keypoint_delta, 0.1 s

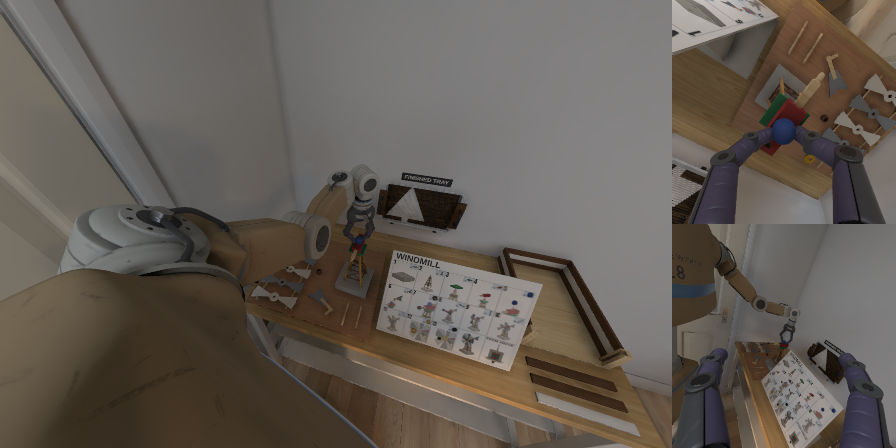R 446 268 -31, -63 7 77, 73 -30 62, 126, tips 0 -74 146, 0 74 147. L 77 554 558, 0 100 1, -96 0 -29, 18, tips 0 17 145, 0 -17 146. Base. Head 48 41. Camera 815, 0 66 75, 100 0 0

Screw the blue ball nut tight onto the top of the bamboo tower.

R500500500 L500501501515499513487500483t500484493i500525489 B500500500
